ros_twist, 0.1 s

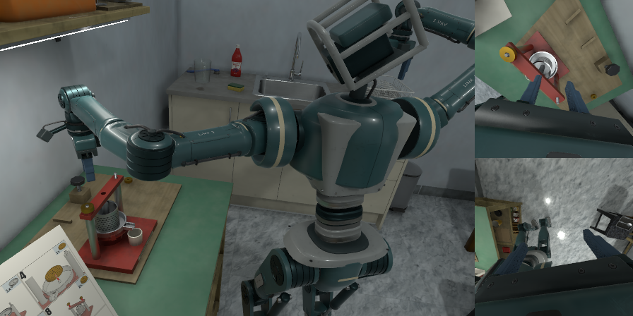R 292 -297 1291, 0 0 -100, 0 -100 0, 110. L 165 676 1046, 0 0 -100, 96 28 0, 48. Base. Camera -639 503 1533, 84 -26 -49, -25 -97 8

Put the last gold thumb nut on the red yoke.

right_twist: {linear: {x: 0.000, y: 0.000, z: 0.000}, angular: {x: 0.00, y: 0.00, z: 0.00}}
right_gripper: {position: 0.110}
left_twist: {linear: {x: 0.229, y: -0.023, z: -0.069}, angular: {x: -0.01, y: -0.01, z: 1.10}}
left_gripper: {position: 0.048}
cmd_vel: {linear: {x: 0.000, y: 0.000}, angular: {z: 0.00}}
